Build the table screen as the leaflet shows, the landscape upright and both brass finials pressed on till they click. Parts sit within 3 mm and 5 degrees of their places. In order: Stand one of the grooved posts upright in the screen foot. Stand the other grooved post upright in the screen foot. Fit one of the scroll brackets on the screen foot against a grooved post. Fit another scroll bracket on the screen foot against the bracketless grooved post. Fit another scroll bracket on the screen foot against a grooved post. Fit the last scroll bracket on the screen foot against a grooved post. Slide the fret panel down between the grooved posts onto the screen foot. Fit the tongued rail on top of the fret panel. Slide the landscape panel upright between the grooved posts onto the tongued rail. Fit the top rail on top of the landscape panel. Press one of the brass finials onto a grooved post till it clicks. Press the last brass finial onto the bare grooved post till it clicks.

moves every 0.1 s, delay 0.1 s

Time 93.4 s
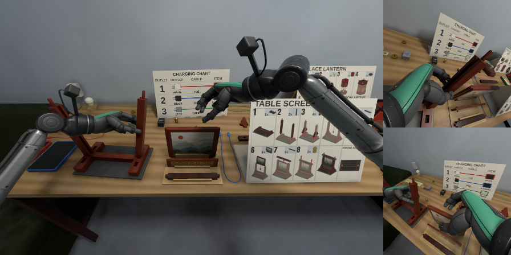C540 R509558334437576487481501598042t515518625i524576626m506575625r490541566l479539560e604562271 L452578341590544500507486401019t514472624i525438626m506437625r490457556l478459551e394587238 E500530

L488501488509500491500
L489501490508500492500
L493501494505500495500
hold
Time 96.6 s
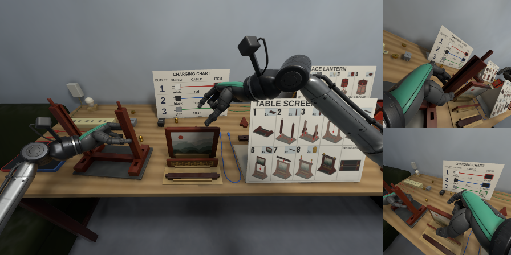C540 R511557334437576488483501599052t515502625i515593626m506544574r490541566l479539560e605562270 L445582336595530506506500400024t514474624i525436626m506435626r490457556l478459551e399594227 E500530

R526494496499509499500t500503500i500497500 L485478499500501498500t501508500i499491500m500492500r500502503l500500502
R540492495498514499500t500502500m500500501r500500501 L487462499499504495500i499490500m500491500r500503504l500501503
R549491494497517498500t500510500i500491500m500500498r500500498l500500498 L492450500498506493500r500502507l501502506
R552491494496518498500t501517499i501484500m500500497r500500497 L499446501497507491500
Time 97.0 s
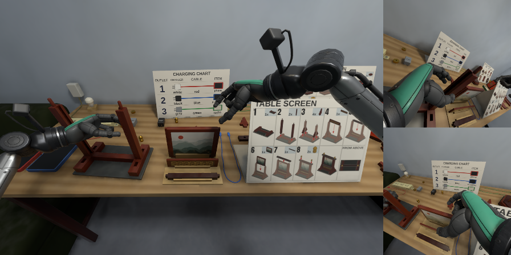C540 R526554333437578499502504600044t515507625i515588626m506543574r490541566l479539559e614558261 L440567336597524501502499400041t515481624i524426626m506426626r490460560l478460554e395590233 E500530

R552492494496517498500t500498500i500501500m500500501r500499500l500499500 L505447502497508491500r500500504l500500503
R552493494496517498500t500493500i500506500m500500502r500500502l500500501 L511448503497508491500l500500502
R552494495496517497500t499489500i499509499r500500502 L519450505497508492500r500500502
R552496494496516497500 L528455507497508494500r500500502
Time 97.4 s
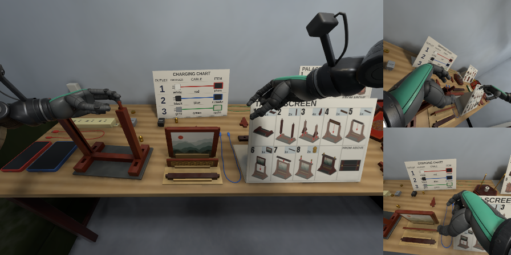C540 R549551331440580510528509595043t515507625i515587626m506543574r490540566l479539559e624549246 L445544337599511489489494401042t515482624i524425626m506425626r490460564l478460558e393584245 E500530

R553498495497515497500 L536461509498507495500l501500501
R553499495497514497500t500499500i500501500 L542466510498506496500
R553500495497514497500 L545471510498505498500
R552501495497514498500e500460461 L547474511499505499500
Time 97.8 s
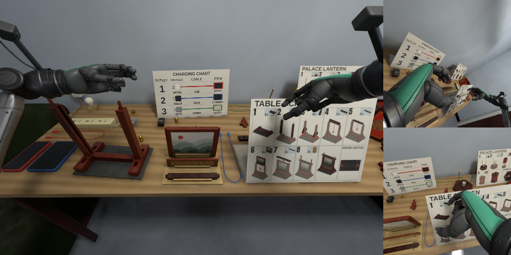C540 R572551329447583519549511587046t515505624i515589625m506543574r490540566l479539559e628533227 L462529340597506478479492403042t515482624i524425626m506425626r490460566l479460559e397578260 E500530

R552502495496514498500 L549477511499505499500
R553503495497513497500 L550480511499504499500
R553506495497512496500 L551482512499504500500
R552506495497512497500 L552483512500504501500
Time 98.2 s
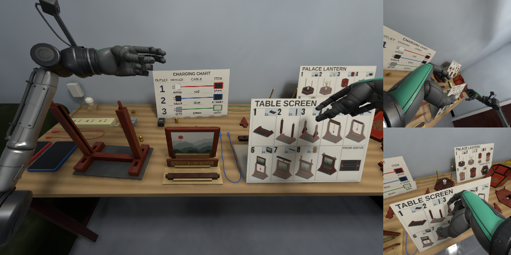C540 R595553327455586525565513575046t515505624i515589625m506543574r490540566l479539559e627521215 L483520345595505470471490405042t515482624i524425626m506425626r490460566l479460559e407572274 E500530

R552508496497512497500 L553483512500504501500
R551510496496512497500 L553484512499504501500
R550513495496512496500 L552484512499504502500
R550515495496512496500 L552485512500504502500
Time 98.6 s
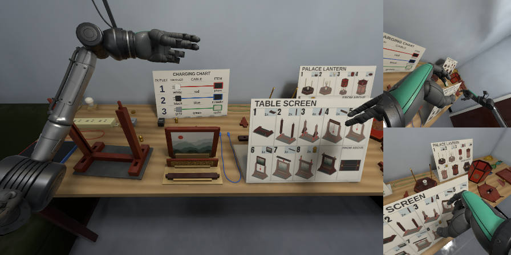C540 R617557325463589527577513562046t515505624i515589625m506543574r490540566l479539559e625517211 L505513349593507463464489407042t515482624i524425626m506425626r490460566l479460559e421563286 E500530

R549517496497513496500 L553484512500504503500
R548520497497513496500 L553483512500504505500
R548522496496512496500 L552483512501505508500
R547524496496512496500 L549483512502506512500
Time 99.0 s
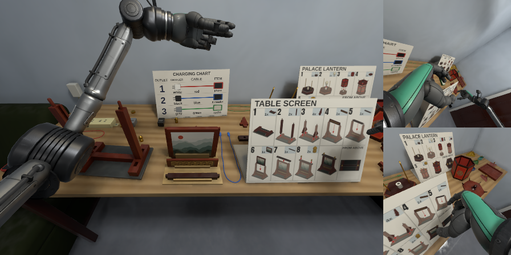C540 R641567323474592528589512544046t515505624i515589625m506543574r490540566l479539559e625516212 L530505355588516455457485411042t515482624i524425626m506425626r490460566l479460559e439548294 E500530

R545525497496513495500 L538485509503505514500
R543527497496513495500 L523491504503503513500
R542529497496512495500 L510495502503501511500e514465496
R541530498496512495500 L503497501502501508500e507473496
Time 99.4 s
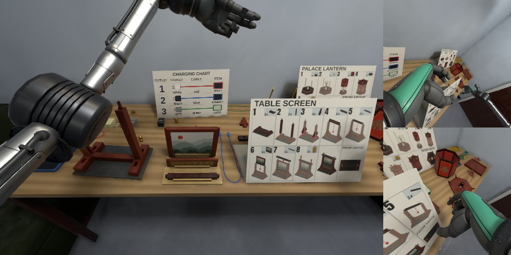C540 R658578322484595526595508529046t515505624i515589625m506543574r490540566l479539559e626520217 L538502356582532452455481412042t515482624i524425626m506425626r490460566l479460559e452528294 E500530

R540531498496513495500 L500498501501500505500
R540533498496513495500
R540534499496512495500
R539535500496512495500 L500499500
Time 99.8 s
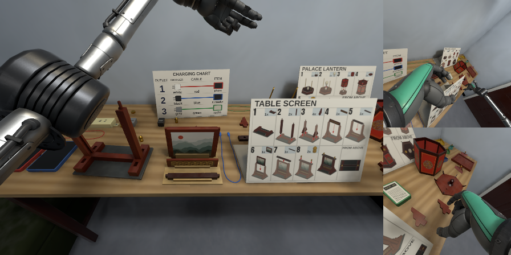C540 R679594320495598521600503508046t515505624i515589625m506543574r490540566l479539559e628532226 L538502357580536452456480412042t515482624i524425626m506425626r490460566l479460559e453524294 E500530

R534531499496511495500
R526524499497509496500
R517516500498506497500
R509509500499503498500
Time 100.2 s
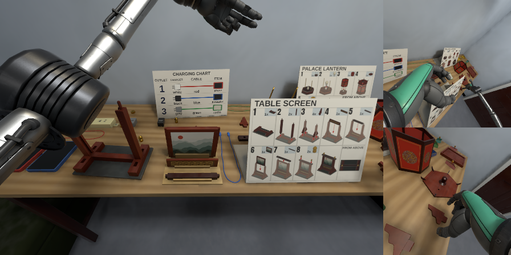C540 R688604319501599517600499497046t515505624i515589625m506543574r490540566l479539559e627545234 L538502357580536452456480412042t515482624i524425626m506425626r490460566l479460559e453524293 E500530

R504504500500502499500
hold
R500500501
hold
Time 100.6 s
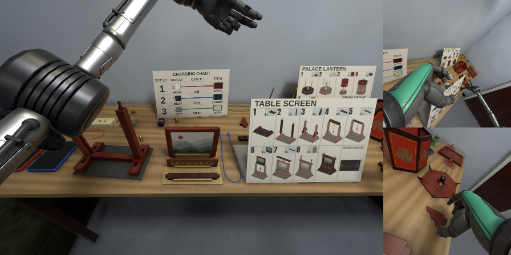C540 R690605319502599517600498496046t515505624i515589625m506543574r490540566l479539559e627546235 L538502357580536452456480412042t515482624i524425626m506425626r490460566l479460559e453524294 E500530

hold
hold
R500499500
Re499505499
R500499501e498510500
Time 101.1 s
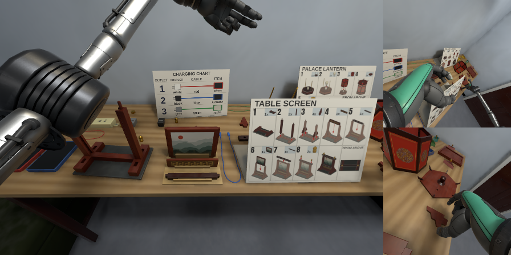C540 R690605320502598517600498496046t515505624i515589625m506543574r490540566l479539559e627547235 L538502357580536452456480412042t515482624i524425626m506425626r490460566l479460559e453524294 E500530

Re498512501
R499499501500500499500e497515500
R499499501e496518501
R500499500e495520502
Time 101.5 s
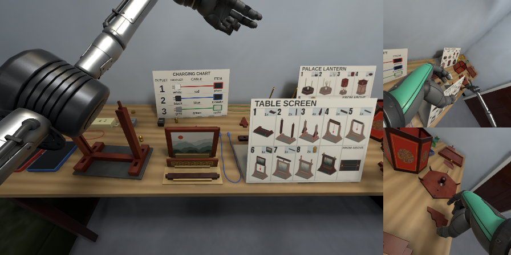C540 R690605320503599517600498496046t515505624i515589625m506543574r490540566l479539559e626554235 L538502357580536452456480412042t515482624i524425626m506425626r490460566l479460559e453524294 E500530

R501499500e493521503
R500499500e492522505
R500498500e490523506
R500500499e492519506
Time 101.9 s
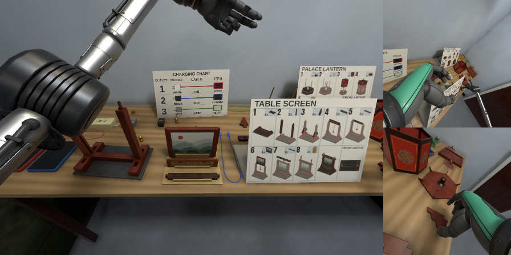C540 R690605320502599517600498496046t515505624i515589625m506543574r490540566l479539559e622563237 L538502357580536452456480412042t515482624i524425626m506425626r490460566l479460559e453524294 E500530

Re495510503
hold
hold
L500500499
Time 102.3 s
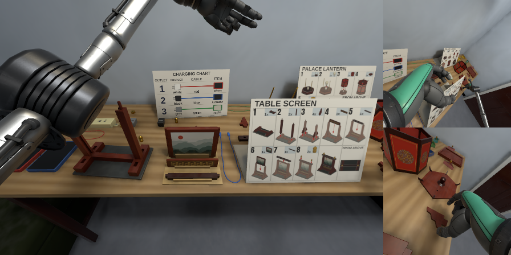C540 R690605319502599517600498496046t515505624i515589625m506543574r490540566l479539559e621565238 L538502357580536452456480412042t515482624i524425626m506425626r490460566l479460559e453524294 E500530

Ri500499500
R500503499t500504500i500495500
R499510496
R498518495499501500500t500504500i500495500
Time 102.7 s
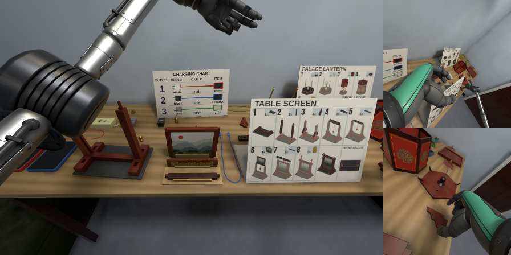C540 R690607319503599516600498496042t515507624i515585625m506543574r490540566l479539559e621566237 L538502356580536452456480412042t515482624i524425626m506425626r490460566l479460559e453524293 E500530

R499524496t500504500i500495500
R499524498i500495500
R500518500t500504500i500495500
R500510501t500504500i500495500
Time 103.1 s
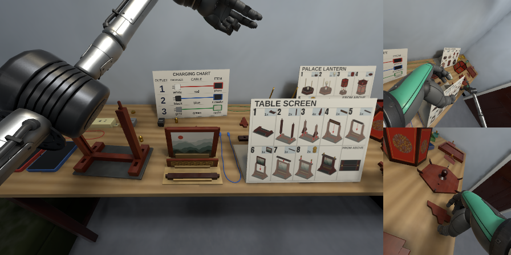C540 R689616318503599516600498495035t515511624i515579625m506543574r490540566l479539559e619569237 L538502356580536452456480412042t515482624i524425626m506425626r490460566l479460559e453524294 E500530

R500506501i500495500
R500503500t500504500i500495500
Rt500504500i500495500
Rt500504500i500495500
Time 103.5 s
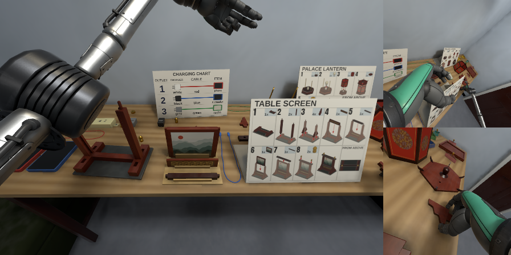C540 R689618318503599516600498495028t515516625i515574626m506543574r490540566l479539559e619570238 L538502356580536452456480412042t515482624i524425626m506425626r490460566l479460559e453524294 E500530

Rt500501500i500499500
Rt501507499i501493499m500500499r500500499l500500499
Rt501513498i501487497m500500497r500500497l500500497
Rt501516497i502484496l501500497
Rm500500497r500500497
Rt501517497i502484496m500500497r500500497l501501498
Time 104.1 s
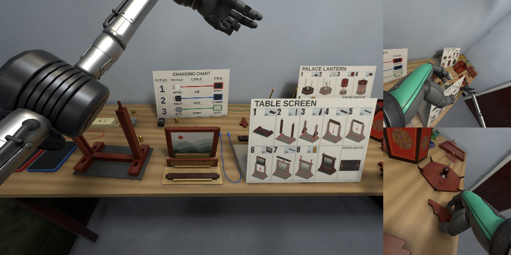C540 R689618318503599516600498495026t515517624i515572625m506543571r490540563l479539557e619570238 L538502356580536452456480412042t515482624i524425626m506425626r490460566l479460559e453524294 E500530

Rm500500497l500500498
Rm500500497r500500497l500500498
R500494500i502484497m500500497r500500497l500500498
R499487499500501500500
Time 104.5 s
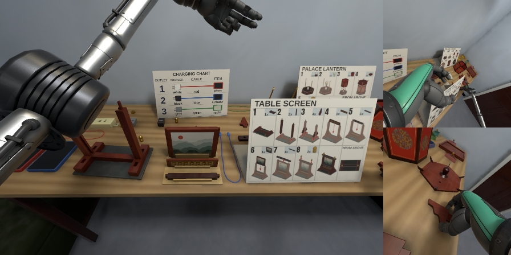C540 R689617318503599515600498495026t515517624i515572625m506544567r490540560l479540554e619570238 L538502356580536452456480412042t515482624i524425626m506425626r490460566l479460559e453524294 E500530

R495477500501501500500m500500497r500501497l500501498
R489469500502499499500
R482462501503498497500
R475457502505498495500m500501498r500501499l500501499
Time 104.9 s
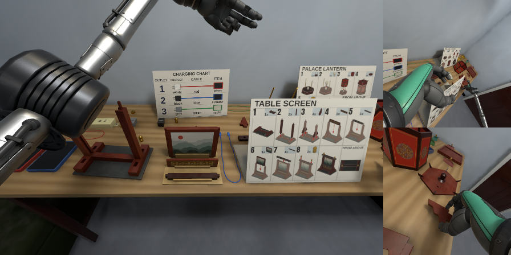C540 R685605318505598519600496495026t515517624i515572625m506544565r490541557l478541552e621567233 L538502356580536452456480412042t515482624i524425626m506425626r490460566l479460559e453524294 E500530

R470455503506497495500e504496481
R468454504506496495500e503496486
R468453504506497494500m500501499r499501499e502498491
R468454503506497494500e501499495
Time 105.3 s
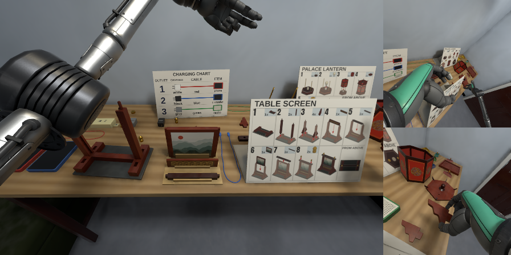C539 R673585320513595528599487498026t515517624i515572625m506545563r490542556l478542551e622566227 L538502356580536452456480412042t515482624i524425626m506425626r490460566l479460559e453524294 E500530

R467455503506496494500e501499497
R466456504507496494500e501497499
R464458504508496494500e502495500
R463459504508496493500e502494502
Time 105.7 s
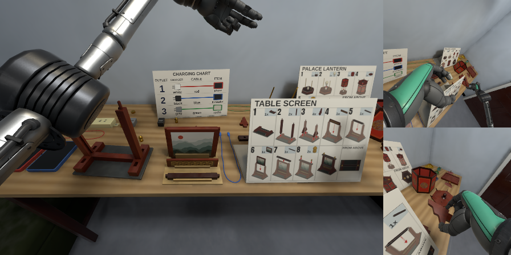C540 R657564323521589540597476502026t515517624i515572625m506545562r490542556l478542551e623565226 L538502356580536452456480412042t515482624i524425626m506425626r490460566l479460559e453524294 E500530

R461462504508496493500
R459463504508496492500
R457465505509496492500
R456467505509495492500
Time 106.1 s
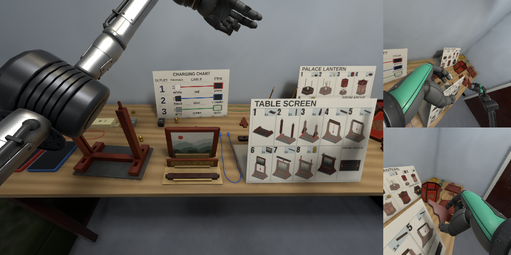C540 R642550325528582551594466504026t515517624i515572625m506545562r490542556l478542551e624562228 L538502356580536452456480412042t515482624i524425626m506425626r490460566l479460559e453524294 E500530

R455470505509495491500e506479506
R453473506510495491500e508471505
R457477506509495492500
R466483504507496494500
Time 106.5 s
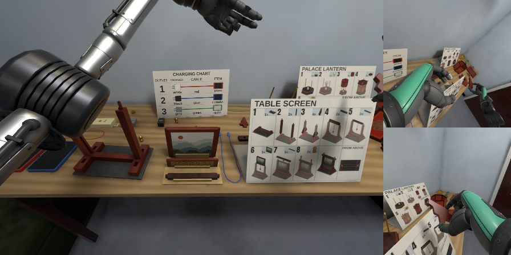C540 R623537329534569563588453504026t515517624i515572625m506545562r490542556l478542551e627550231 L538502356580536452456480412042t515482624i524425626m506425626r490460566l479460559e453524294 E500530

R472486503506497495500e502481508
R472487503507497495500e497506517
R464483505508496493500
R455481507510495491500
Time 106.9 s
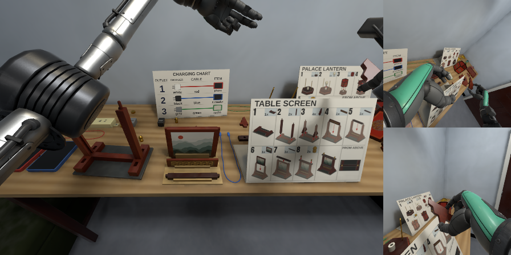C539 R610530331537559572583444503026t515517624i515572625m506545562r490542556l478542551e625550239 L538502356580536452456480412042t515482624i524425626m506425626r490460566l479460559e453524294 E500530

R450479508511494490500
R449480508511494489500
R449482507512494489500e479512536
R449485507512494489500e478508533
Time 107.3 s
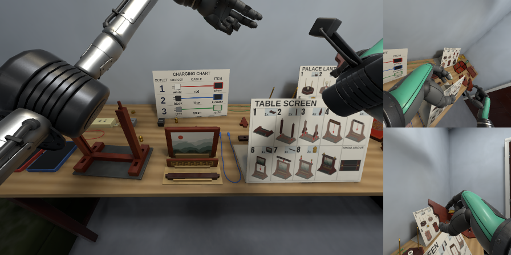C540 R585520335538538584572430499026t515517624i515572625m506545562r490542556l478542551e617559256 L538502356580536452456480412042t515482624i524425626m506425626r490460566l479460559e453524293 E500530

R449487508512494489500e476508531
R449488509512494490500
R448490509512494490500e468518527
R451490509511495490500e464524523
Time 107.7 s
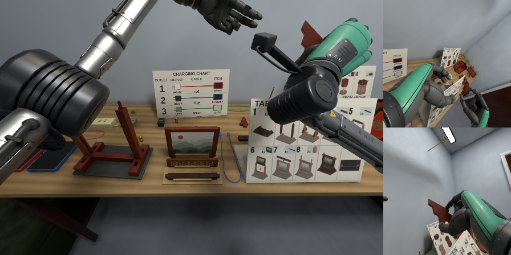C540 R565515338536520591562422493026t515517624i515572625m506545562r490542556l478542551e605564270 L538502356580536452456480412042t515482624i524425626m506425626r490460566l479460559e453524294 E500530

R461492509507496493500e469517518
R473493509504498496500e479505514
R485495507
R493497504
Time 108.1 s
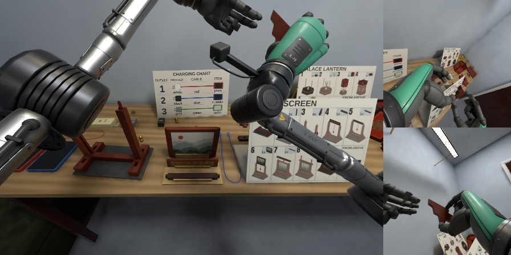C540 R552512342534511593556418489026t515517624i515572625m506545562r490542556l478542551e594568276 L538502356580536452456480412042t515482624i524425626m506425626r490460566l479460559e453524294 E500530

R497498502
R499499501501499500500
R500499500
hold
